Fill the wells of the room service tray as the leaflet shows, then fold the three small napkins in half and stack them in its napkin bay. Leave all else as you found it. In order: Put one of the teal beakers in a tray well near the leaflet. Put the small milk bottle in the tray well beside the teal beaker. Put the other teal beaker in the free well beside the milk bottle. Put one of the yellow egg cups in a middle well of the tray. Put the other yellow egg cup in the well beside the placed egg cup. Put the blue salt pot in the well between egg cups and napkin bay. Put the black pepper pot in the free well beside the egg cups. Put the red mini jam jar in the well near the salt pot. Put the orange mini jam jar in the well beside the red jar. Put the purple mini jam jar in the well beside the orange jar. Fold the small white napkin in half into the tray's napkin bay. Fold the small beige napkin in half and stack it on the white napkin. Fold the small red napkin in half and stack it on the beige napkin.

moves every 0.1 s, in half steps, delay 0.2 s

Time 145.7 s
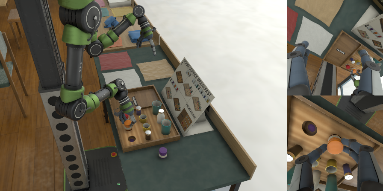C539 R475768515500600500425500566034t500473645i512523646m488525646e423684455 L503710623500600500568500427126t500575645i512426647m488426647e422691598

R497510499
R498510501
R498512501t500509498i500491497m500490497
R498512501
R499512498
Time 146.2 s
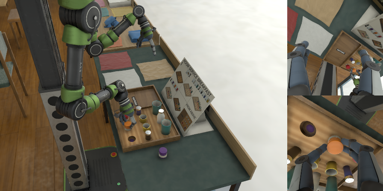C539 R475771515500600500425500566034t500473645i512522646m488525646e423684456 L503710623500600500568500427126t500575645i512426647m488426647e422691598

R499512498
R497498499
hold
hold
R500498500
